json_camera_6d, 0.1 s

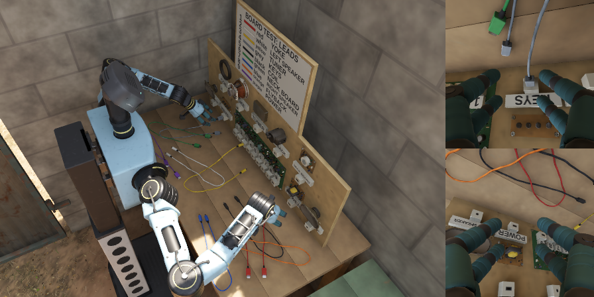R 169 233 1289, 25 28 93, -85 -40 35, 40, tips 18 -28 131, 19 28 131, -19 28 131, -19 -28 131. L -66 -150 1761, 59 38 71, -29 -72 63, 44, tips 18 30 131, 19 -30 131, -19 -30 131, -19 30 131. Base. Camera 1318, 0 -66 -75
{"right": {"position": [0.169, 0.233, 1.289], "rotation": [-0.467, 0.873, -0.143, -0.848, -0.396, 0.352], "gripper": 0.040, "thumb": [0.018, -0.028, 0.131], "index": [0.019, 0.028, 0.131], "middle": [-0.019, 0.028, 0.131], "ring": [-0.019, -0.028, 0.131]}, "left": {"position": [-0.066, -0.150, 1.761], "rotation": [-0.749, 0.584, 0.313, -0.295, -0.717, 0.632], "gripper": 0.044, "thumb": [0.018, 0.030, 0.131], "index": [0.019, -0.030, 0.131], "middle": [-0.019, -0.030, 0.131], "ring": [-0.019, 0.030, 0.131]}, "base": [0.000, 0.000, 0.000]}

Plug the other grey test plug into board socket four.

{"right": {"position": [0.168, 0.233, 1.289], "rotation": [-0.467, 0.873, -0.142, -0.848, -0.396, 0.351], "gripper": 0.040, "thumb": [0.018, -0.028, 0.131], "index": [0.019, 0.028, 0.131], "middle": [-0.019, 0.028, 0.131], "ring": [-0.019, -0.028, 0.131]}, "left": {"position": [-0.068, -0.141, 1.756], "rotation": [-0.874, 0.430, 0.225, -0.193, -0.733, 0.652], "gripper": 0.044, "thumb": [0.018, 0.030, 0.132], "index": [0.019, -0.030, 0.131], "middle": [-0.019, -0.030, 0.131], "ring": [-0.019, 0.030, 0.131]}, "base": [0.000, 0.000, 0.000]}
